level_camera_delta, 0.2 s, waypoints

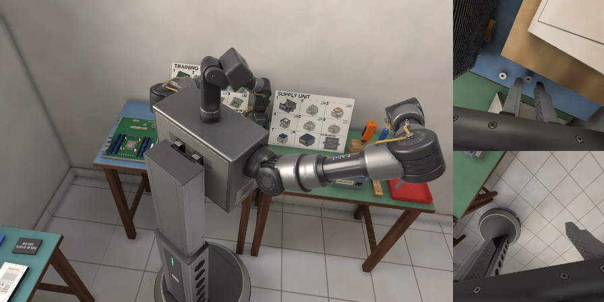R 577 862 724, 0 100 0, 74 0 -67, 110. L 222 1237 1348, 0 100 1, -13 -1 99, 19. Base. Camera 2129, 3 73 69, 100 -4 0

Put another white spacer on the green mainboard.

R500500500 L500518500 B500500500
